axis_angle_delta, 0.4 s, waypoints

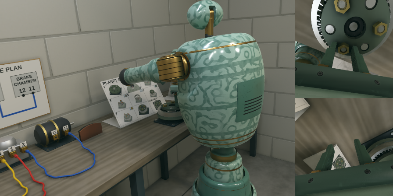R 513 -164 146, 0 -1 -100, -100 7 0, 46. L 336 -14 109, 1 -2 -100, 50 -87 2, 34. Base. Camera -717 870 557, 81 -52 -28, -56 -83 -9

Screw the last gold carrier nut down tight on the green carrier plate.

right position: 0.0 0.0 0.0
left position: 0.0 0.0 0.0; rotation: 0.00 0.02 1.00 49.4
base: 0.0 0.0 0.0
